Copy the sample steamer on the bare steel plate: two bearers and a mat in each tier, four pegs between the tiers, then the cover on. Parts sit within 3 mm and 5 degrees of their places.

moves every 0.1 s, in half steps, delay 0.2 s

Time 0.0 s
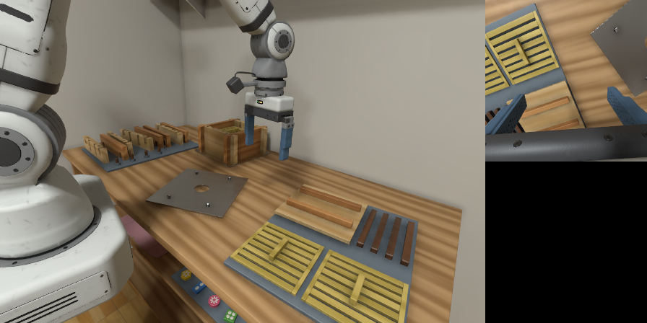C524 R512555385499600499440500580110e448438351

hold
B497500502
B490500508
B480500517
B470499528
R496498499 B461499538
B453499546
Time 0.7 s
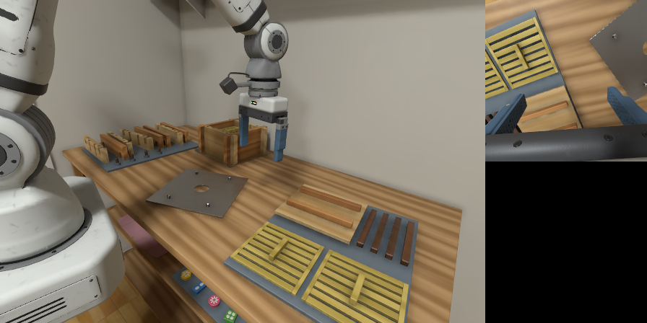C524 R505555383499600499438500579110e441438347

R498500502 B448499554
B445499559
B444499563
B445498568
B450498567
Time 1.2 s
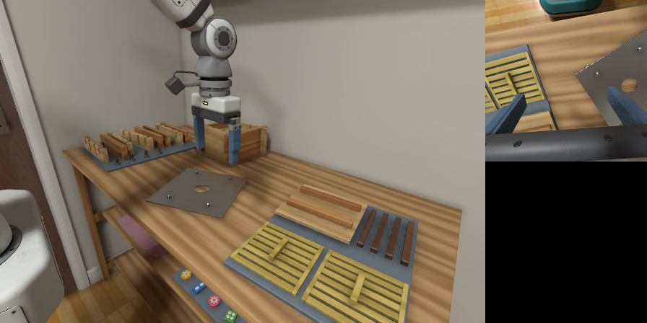C524 R481555377500600499431500572110e423438337

B456497564
B463496556
B472496545
B483496533
R502502504
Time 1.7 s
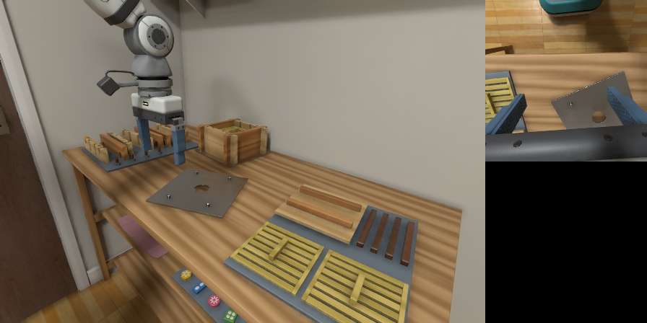C524 R453555373500600499421500561110e401438324

B502495513
R504500498 B511495514
B520495519
B527496527
B534497536
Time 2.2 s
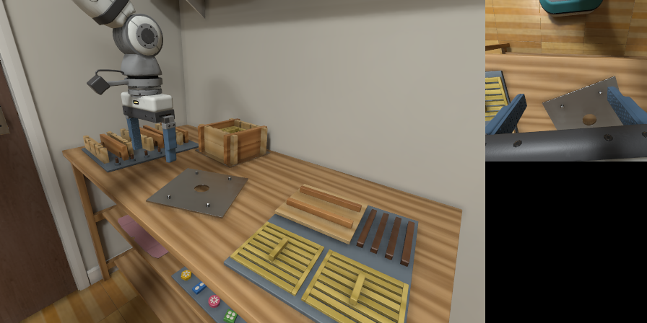C524 R450555377500600499419500558110e398438324

B540498546
R499500504 B545499553
B548501557
B550502560
B551504559
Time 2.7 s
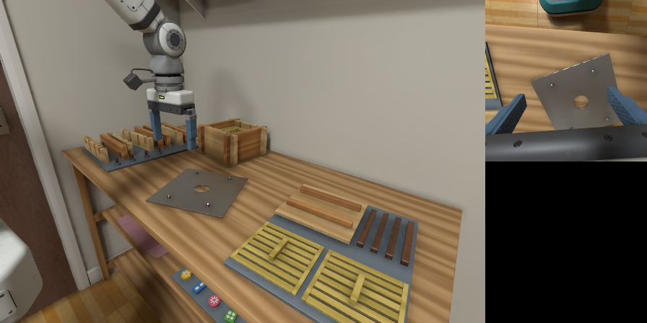C524 R457555401500600499415500553110e409438345

B550505555
B547506551
B543507544
B539508536
B532508526
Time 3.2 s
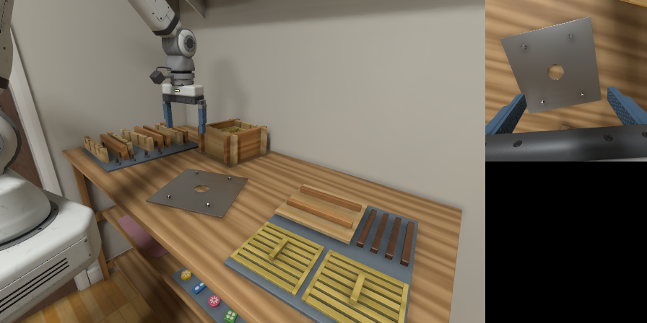C524 R456555429500600499409500542110e415438366

B525509514
R501498496 B517511498
B508511490
hold
hold
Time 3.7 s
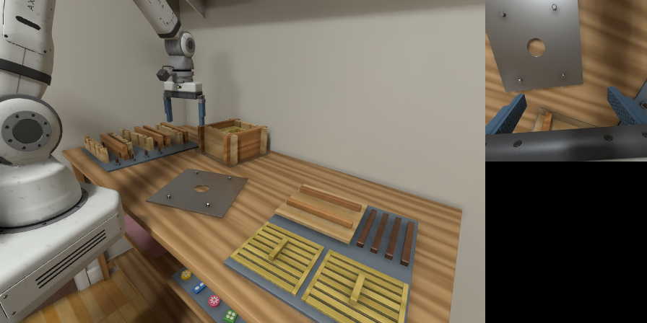C524 R453555447500600499406500534110e418438383

hold
hold
hold
R474504517500498500500 B500500500
R447510539500494500500
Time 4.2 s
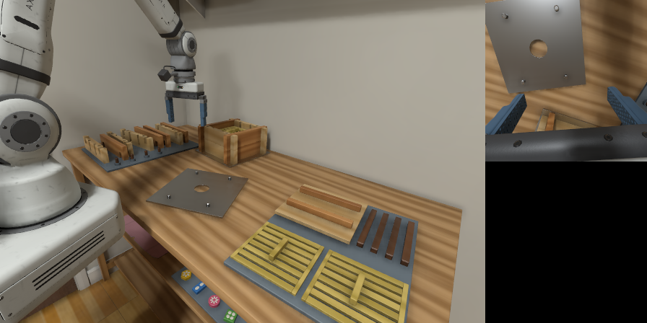C524 R454555445500600499406500535110e418438382

R417514559500484500500
R403518573500474500500
R395520578500466500500
R393518578502460500500
R391518579502460502500
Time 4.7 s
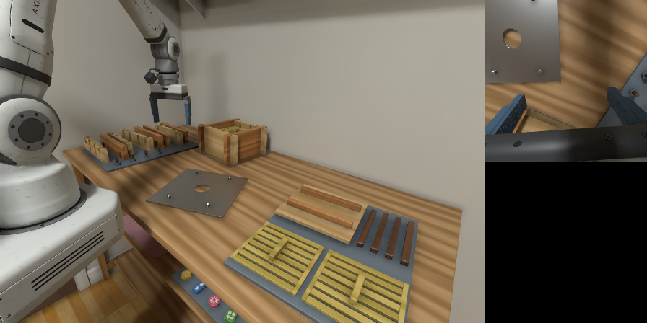C524 R433559460501600499402501519110e412441391

R391520579500460502500
R393520578500460502500
R393518578502458502460
R393518580502458502460
R391520581502458500460
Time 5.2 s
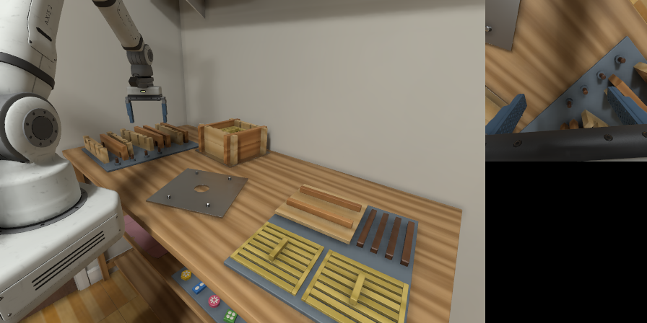C524 R408563479501600499401500486110e404447404

R391520579500460500460
R391518579500460502460
R393518578502460502460
R397518576502460502460
R408516566502466502460
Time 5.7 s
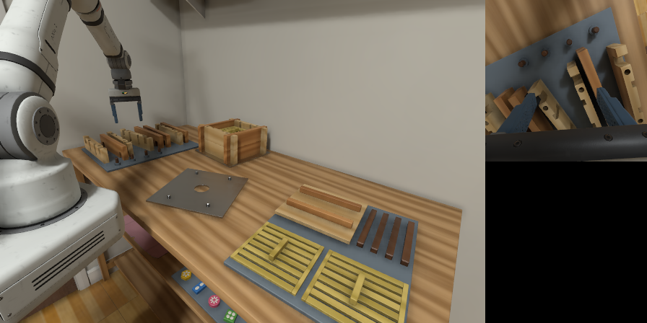C524 R378569501501600499414500448072e389462422

R423514556502470502461
R441510544502478500500
R458508532500484500500
R478504517
R493500507500496502500
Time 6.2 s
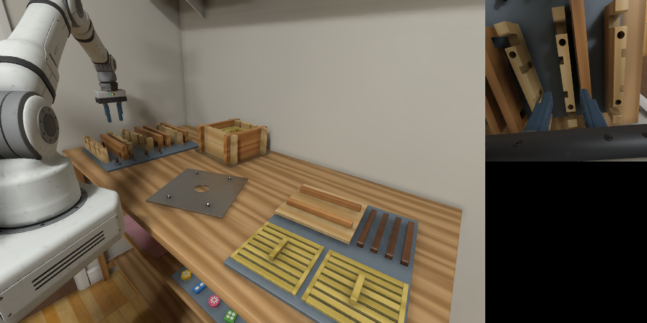C524 R359572515501600500429500429027e380476432

R500498500
hold
R502504500
R509522493
R516544486500502500500
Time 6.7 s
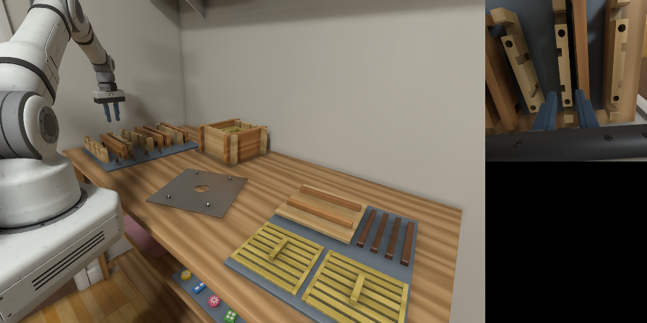C524 R358573516500600500431500428024e379477432

R516560486
R513562490
R505552495
R502540498
R500532498
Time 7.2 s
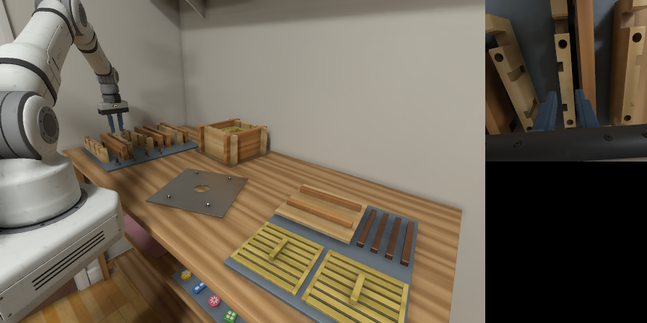C524 R361586513500600500430500429024e380480434

R500530498
R500530500
R500526500
R500516500
hold
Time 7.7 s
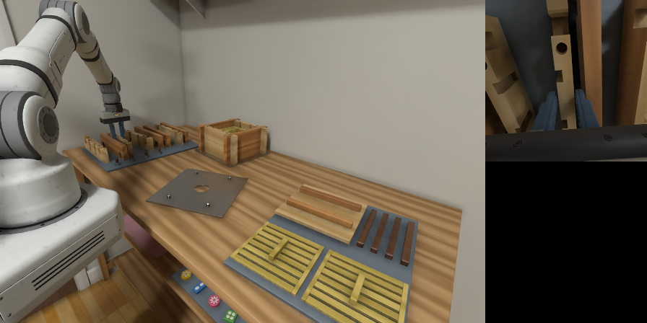C524 R361594513500600500430500429024e380484436

hold
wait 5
R498498500500500498476
hold
R500500498500500500500
hold
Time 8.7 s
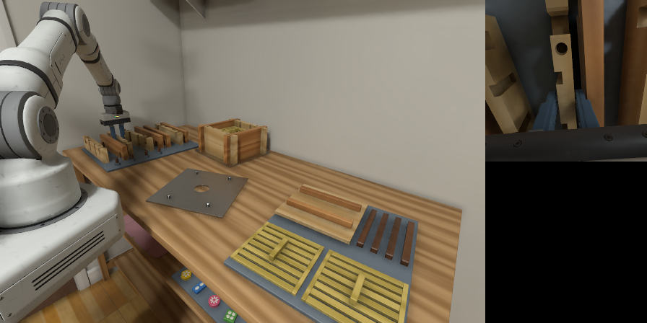C524 R361595513501600500430500429024e379485437

hold
R500500500
R500484500
R502454500
R515422490500504500500
R537402477500510500500
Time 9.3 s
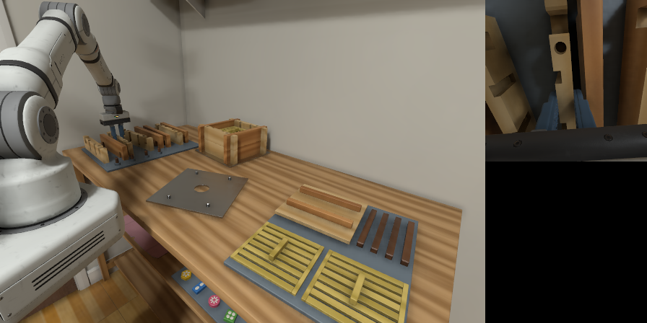C524 R361593513500600500430500429019e380483436

R564408464500528500500
R587430453500550500500
R598458445500564500500
R603478440498570500500
R603492440498572500500
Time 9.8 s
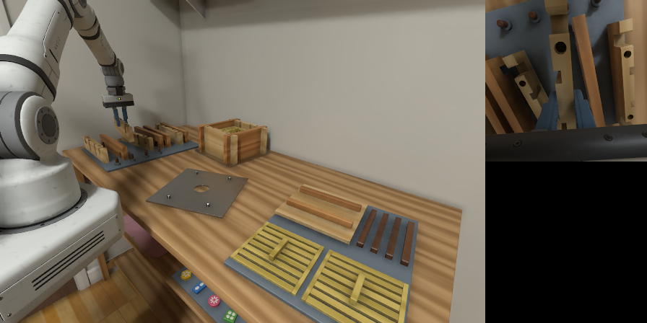C524 R373574506500600500417500444019e387467426

R603502442498572500500
R603508442500572500500
R603512442500572500500
R603516440500572498500
R603518442498572498500
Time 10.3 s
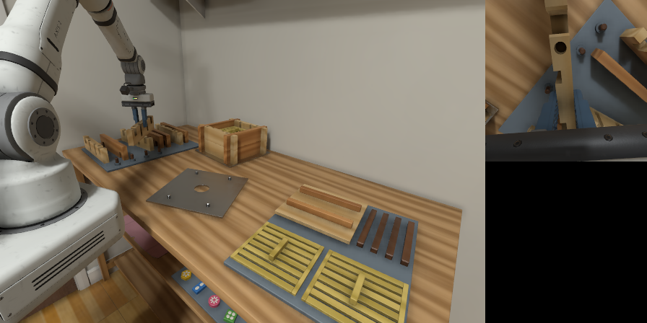C524 R400572491500600500400500505019e400456416

R601520443500572500500
R601524443500572500500
R601524443500570500500
R601524443500570500500
R601524443500572500500
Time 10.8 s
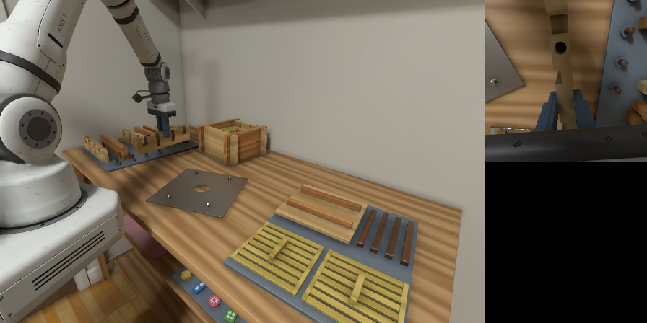C524 R427577476500600500424500565019e413452410

R601526443498572498500
R602526445498572498500
R600526443500570500500
R594522446500564500500
R581516453500556498500
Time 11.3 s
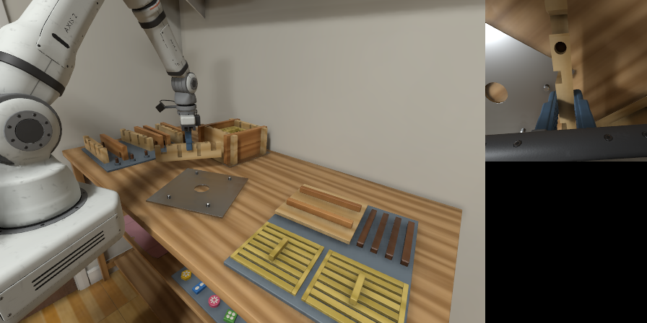C524 R453584461500600500480500598019e427453407

R564512466500546498500
R549508474500534500500
R532504482500522500500
R515502492
hold
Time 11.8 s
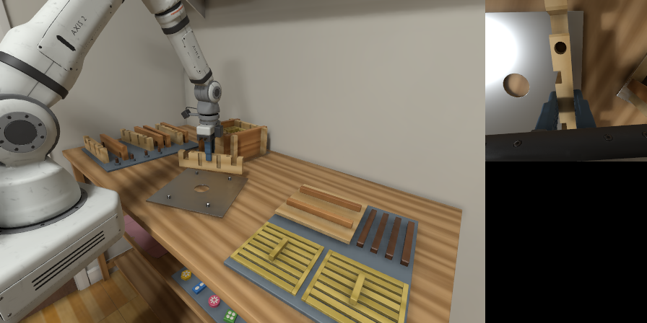C524 R472588450500600500527500596019e439456403

hold
R498498500
hold
hold
R496506497
R493514495498502502500
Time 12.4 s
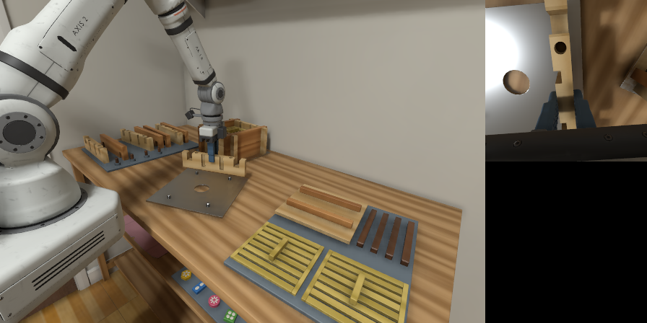C524 R474589449500600500531500595019e439456403

R496520497
R500522500500500500500
R500522500
R498520498
R498512500
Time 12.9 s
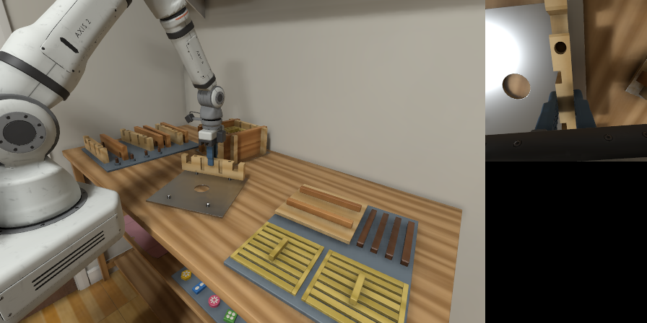C524 R473593448500600499531501595019e441458405

hold
hold
R500502500500500500510
R500502500500500500509
hold
hold
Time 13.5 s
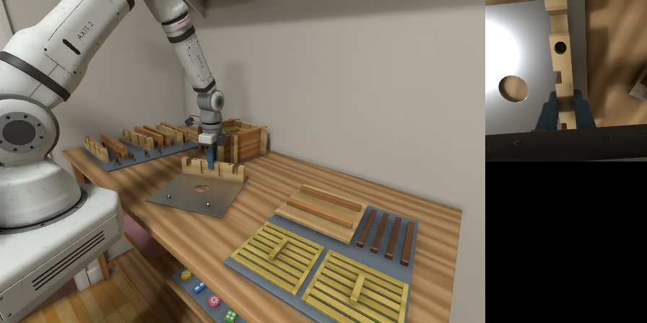C524 R473595448500600499531501595019e441459406

hold
hold
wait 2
R498470500
R494438503
R474416519500502502500
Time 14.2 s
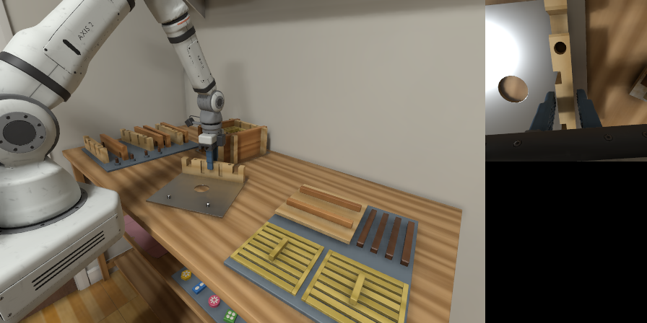C524 R473595448500600499531501595028e442459406

R451416539501502504500
R425434562503504506500
R408456572503508508500
R401474579503510510500
R400484582503510510500
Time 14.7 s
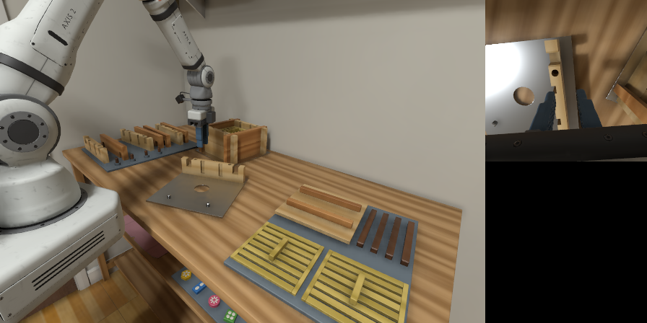C524 R462576458497600501534500594028e431451401

R398492584505510509500
R398496584506512511500
R398500584506512511500
R398504584505510509500
R398508584505510509500
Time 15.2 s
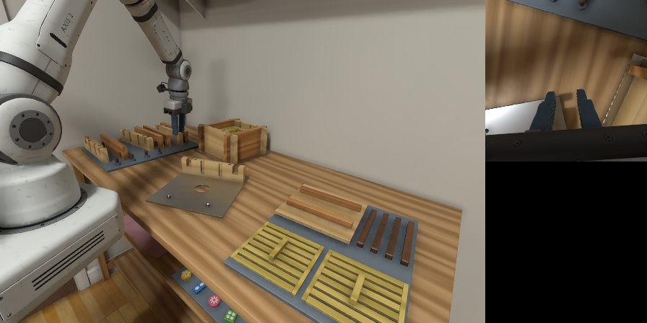C524 R435573479489599504543501590028e420452408

R398508584505510509500
R400510583506510511500
R400512583507512511500
R400514582507512509500
R403514579507510509500
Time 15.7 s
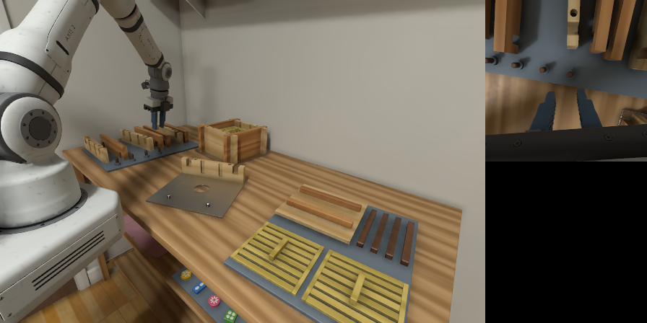C524 R409575501482598509551501586028e410460420

R416514571507508507500
R431514559505508507500
R447510545505506505500
R462506533502504504500
R480504517502502502500
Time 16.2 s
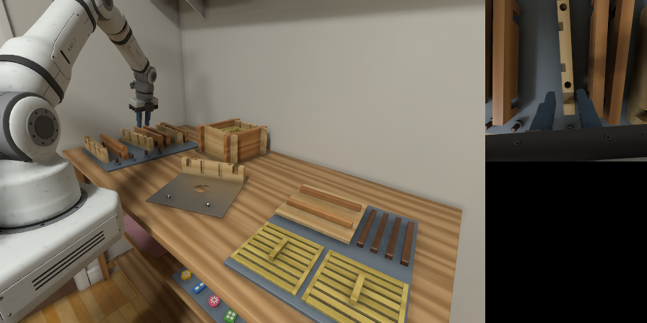C524 R386578519477596516558501581028e400472431

hold
R500500500
hold
R498500502
R485506510
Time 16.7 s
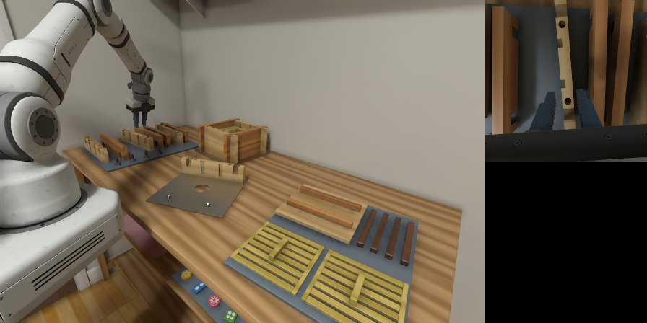C524 R383579522476596517559500581028e399473432

R469512522500502500500
R456522532
R456530534
R469538524
R485542512
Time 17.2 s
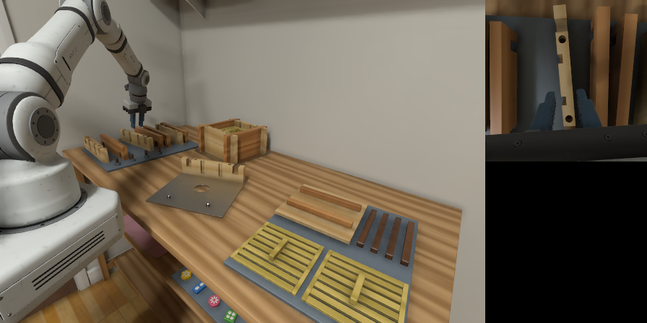C524 R376583528477596517559500580028e395480437

R497542504
R498540500
R500534500
R500526500
R500514498
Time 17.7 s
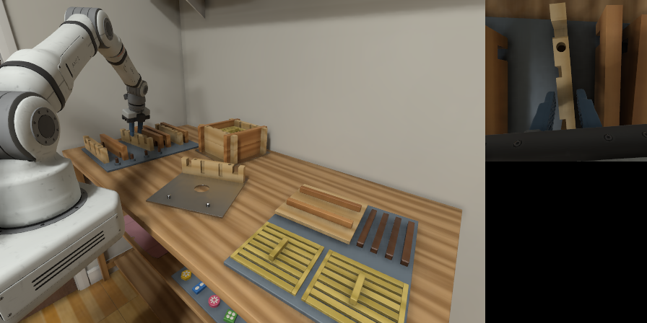C524 R374593529477596517559500580028e393487440

R500506498
hold
hold
R500472500
R500444500498500498500
R499428496490500485500
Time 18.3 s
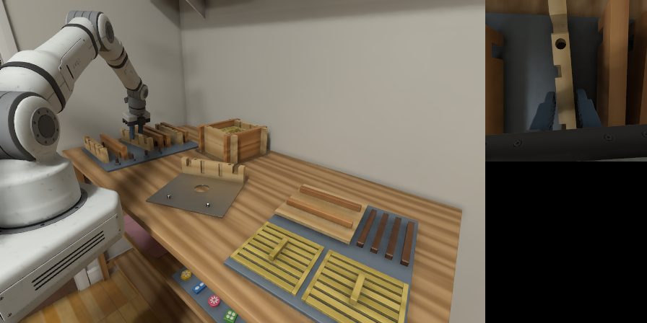C524 R374596529477596517559500580028e393488441

R497432490478500471500
R491444489469498460500
R488458485466500454500
R486480484468500456500
R484498486473500463500
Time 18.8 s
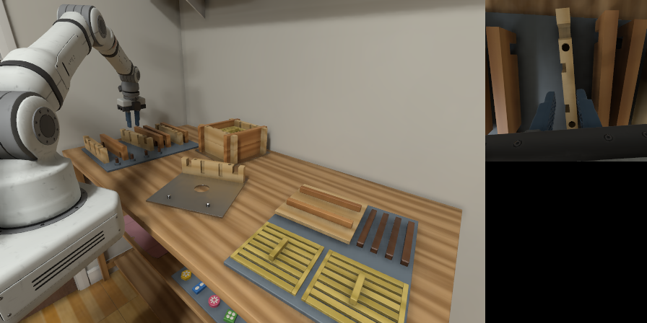C524 R373579528497600501559501581028e385490441

R489510489480500472500
R493512493485500480500
R497508494
R499504496498500496500
hold
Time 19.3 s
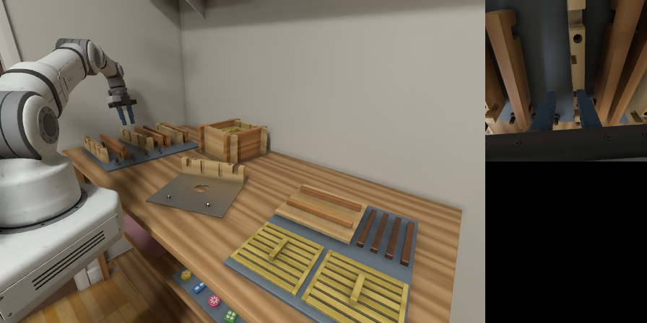C524 R370579525523596482559500581028e377509446

hold
R517512508
R536526514
R538540513
R525548509
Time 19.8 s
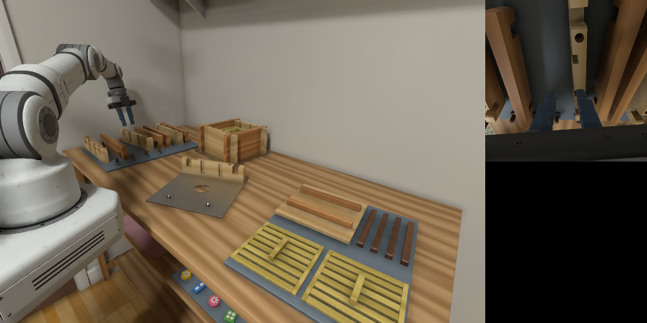C524 R371580525524595482559500581028e378510446

R511550505
R504546501
R500538500
R500530498
R500516500
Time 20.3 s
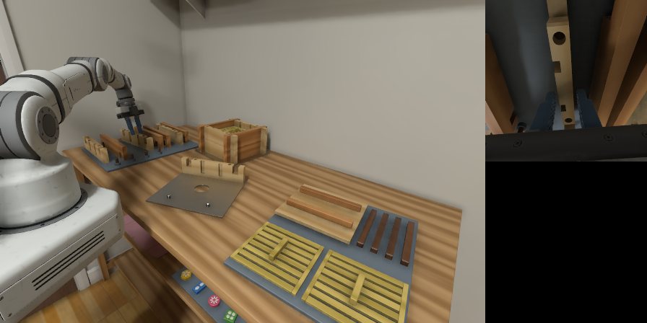C524 R377592527524595482559500581028e381519448

R500504500
R500500500
hold
R500500500500502500472
hold
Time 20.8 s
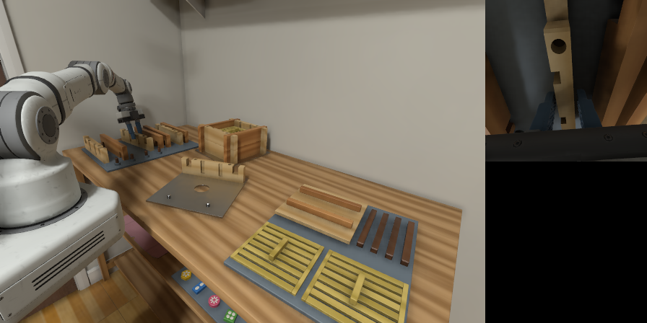C524 R377596527524595482559500581028e380520448

hold
hold
hold
hold
R500494498
R501468496
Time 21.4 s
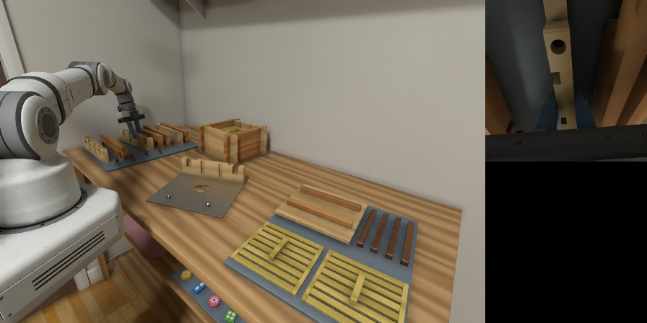C524 R377596527524595482560500580020e381521448

R505440491500498500500
R517426476500492500500
R531428456500486500500
R543436442500474500500
R553450429500454500500
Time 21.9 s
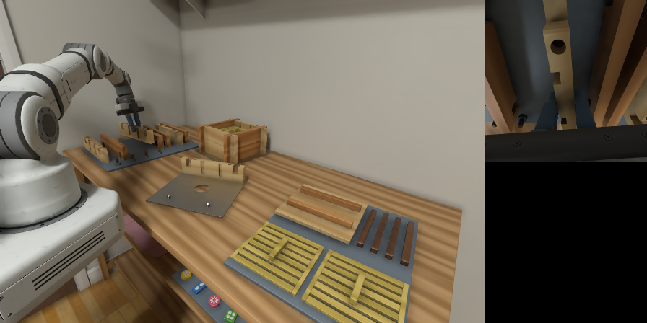C524 R380583523525595483555500583019e382500444

R560468420500438498500
R560480416500430498500
R558488416498430500500
R558496418498430500500
R558500420498430500500
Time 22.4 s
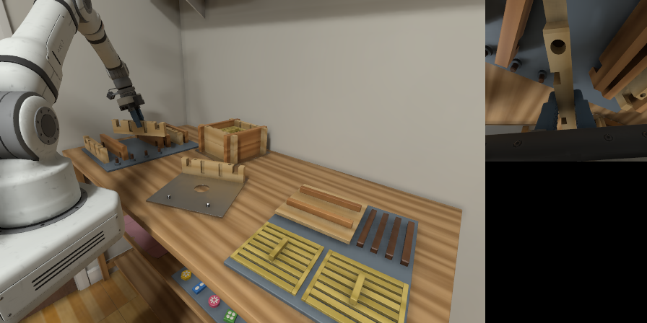C524 R393575505530595497511499599019e387472430

R554502418500428498500
R554504418500430498500
R554508418498430498500
R556510420498430500500
R554510420500430500500
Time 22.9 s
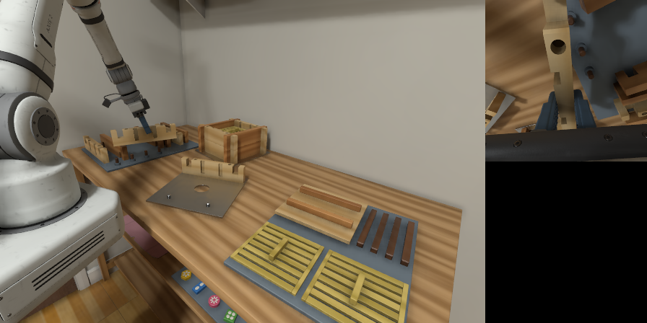C524 R408575484526595515449500586019e395452412

R549510425500434500500
R540510436500444498500
R536510447498452498500
R532508452498458500500
R527506458498464500500
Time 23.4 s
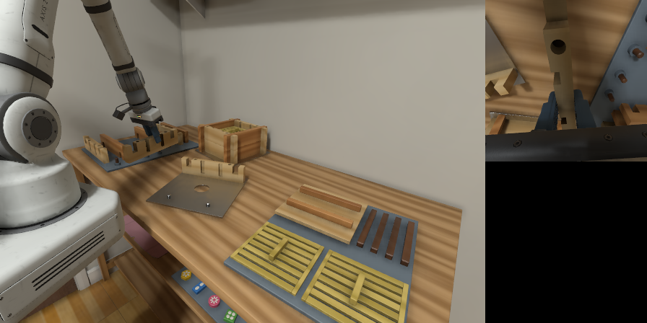C524 R421578464512596527408500540019e407443398

R522504467500470498500
R518504471500472498500
R518504469500474500500
R518506469500474500500
R520506467500470500500
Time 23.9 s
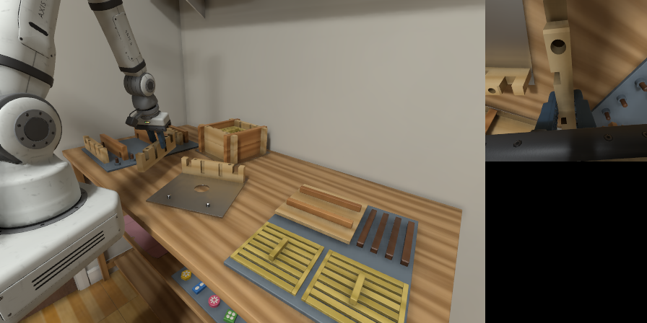C524 R426580455505596529401500516019e411442394

R523508463500468500500
R525508460500466500500
R525508460500466498500
R533510455500456498500
R547514440500442500500
